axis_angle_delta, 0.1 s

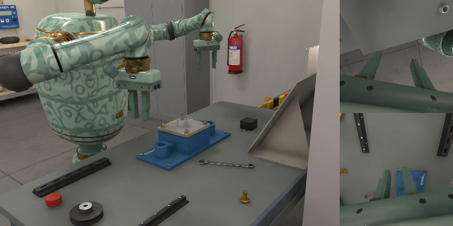R 421 -358 213, 0 0 -100, -99 15 0, 23. L 418 362 211, 0 0 -100, -77 -63 0, 60. Base. Camera 799 -1126 491, -34 89 -31, 94 35 -4

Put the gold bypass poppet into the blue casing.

right position: 0.0 0.0 0.0
left position: 0.0 0.0 0.0
base: -0.1 -0.5 1.1
